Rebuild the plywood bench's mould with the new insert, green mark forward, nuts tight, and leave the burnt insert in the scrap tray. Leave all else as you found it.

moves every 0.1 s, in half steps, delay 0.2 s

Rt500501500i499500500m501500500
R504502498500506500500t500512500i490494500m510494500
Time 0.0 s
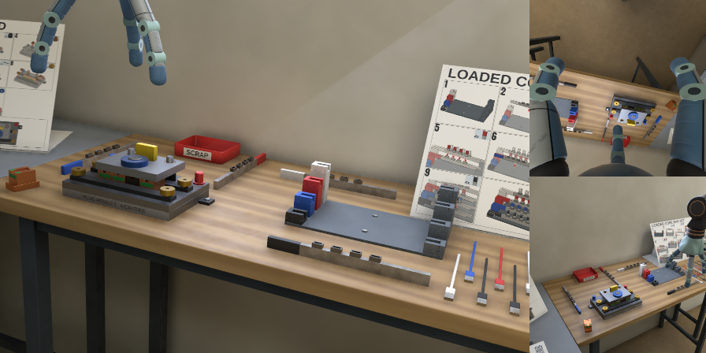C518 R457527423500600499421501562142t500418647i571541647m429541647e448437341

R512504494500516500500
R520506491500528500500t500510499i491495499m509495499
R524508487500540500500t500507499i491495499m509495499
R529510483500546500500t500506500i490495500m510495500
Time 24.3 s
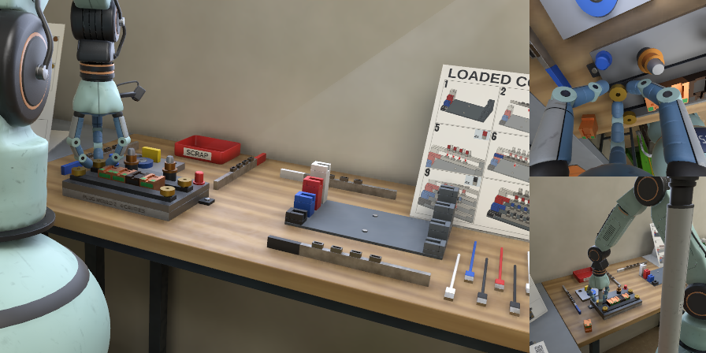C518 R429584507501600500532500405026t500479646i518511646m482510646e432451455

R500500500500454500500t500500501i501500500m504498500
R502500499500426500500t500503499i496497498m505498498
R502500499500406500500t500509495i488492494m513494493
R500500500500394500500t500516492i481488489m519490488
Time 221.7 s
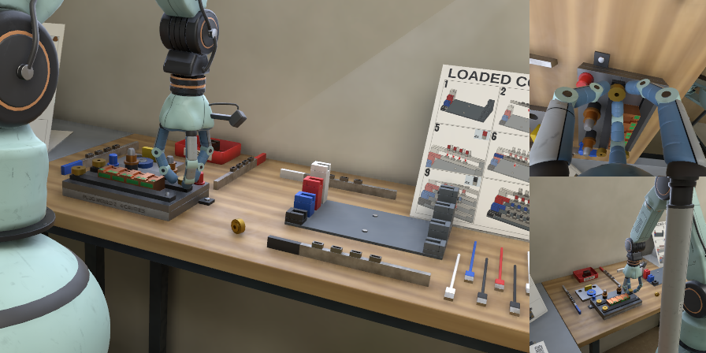C518 R472584489500600500435500424024t500480647i517510646m483510647e450448446

R500500500500546500500t500505498i496498498m505497497
R500502500500574500500t500512495i489494493m513492492
R500502500500594500500t500517493i482491489m519488489
R500500500500604500500t500517492i481490488m521487487
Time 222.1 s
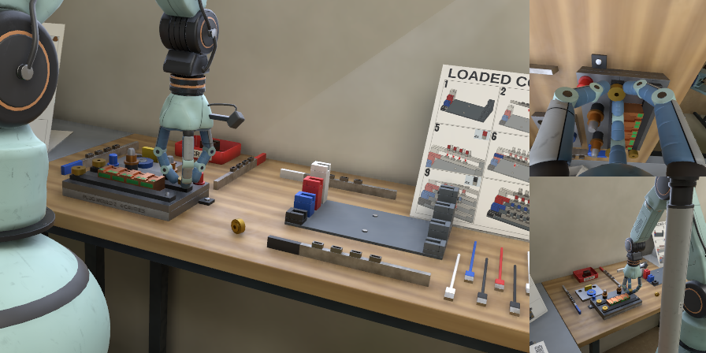C518 R472584489500600500422500437022t500480647i515508647m484510647e450448446

R500500500501610502500
R500500500499610503500
R500498500499610503500
R500498500500612500500
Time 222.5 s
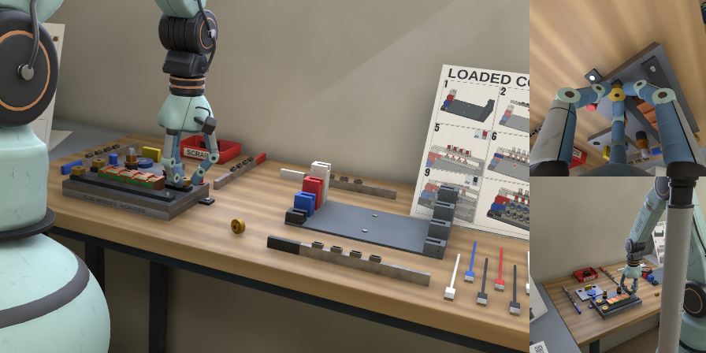C518 R472584489500600501400500507019t500482646i514508646m486510646e450448446

R502500499500610500500
R502500499499612503500
R502498499499612503500
R499498498500612500500
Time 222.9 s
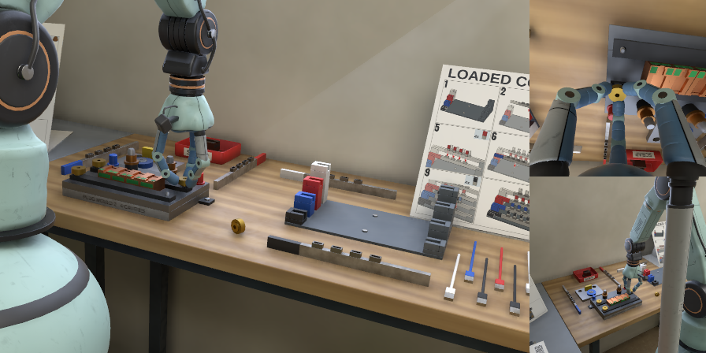C518 R472584490500600500438500578018t500483646i514508646m486510646e450448447

R499498498500612500500
R501498497501610502500
R501500497499608503500i480491489m519485488
R499498498498610501500
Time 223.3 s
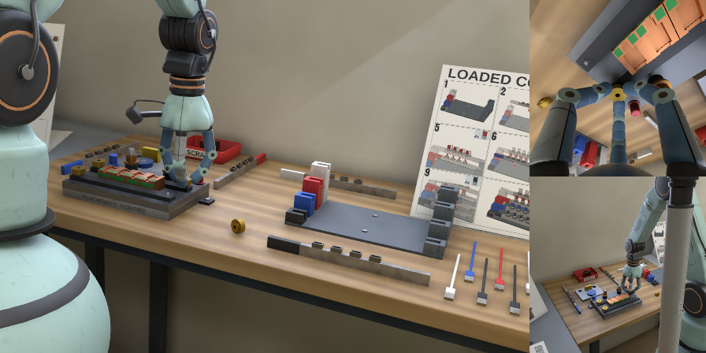C518 R472584490500600500517500598019t500483646i515508646m486511646e450448447

R499498498500612500500
R501498497500610500500
R501498497501610502500
R499500498501612502500
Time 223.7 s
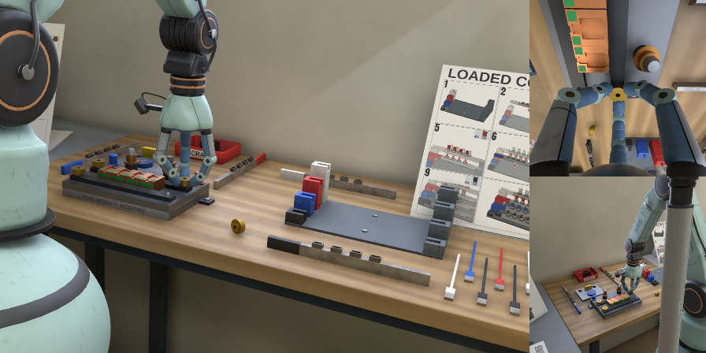C518 R472584490500600500584500554019t500483646i515509646m486510646e450448447

R499498498500610500500
R499498498498610501500
R499498498499610503500
R501498497501610502500
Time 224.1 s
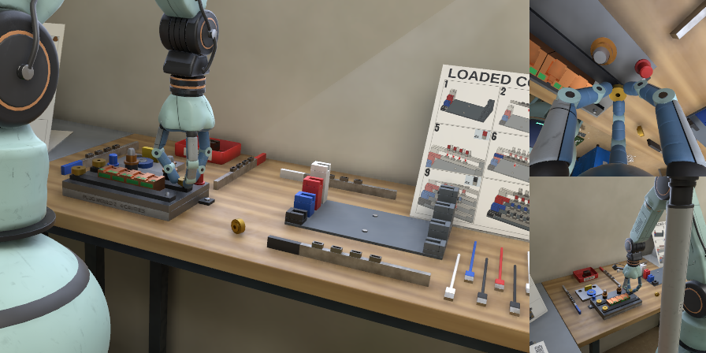C518 R472584490500600500596500474019t500483646i515509646m486510646e450448447

R499498498500612500500
R499498498500612500500
R499498498500610500500
R499498498500602500500
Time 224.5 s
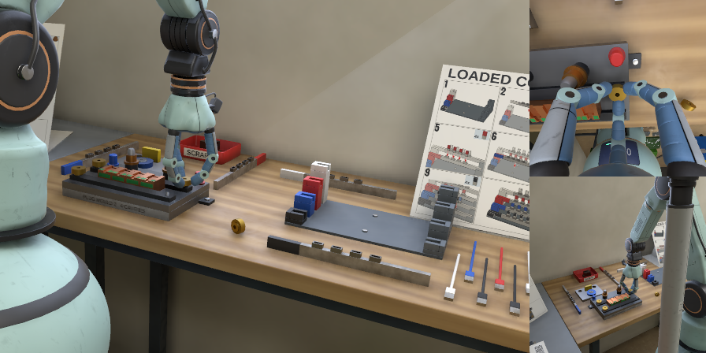C518 R472584490500600500546500411019t500483646i515509646m486510646e451448447

R499498498500566500500i480491488m520487487
hold
R499498498500504500500
hold
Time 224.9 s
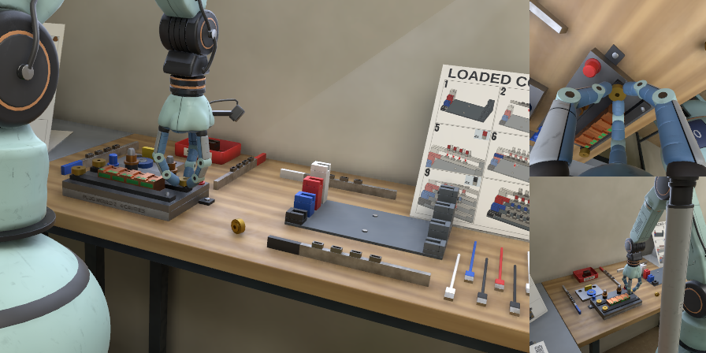C518 R472584489500600500479500402018t500482646i514508646m486509646e450448446

hold
R499494498500494500500t500512494i485494492m515490491
R499490498500484500500t500504499i495498498m505497498
R499486498500444500500t500499500i501500500m499501500
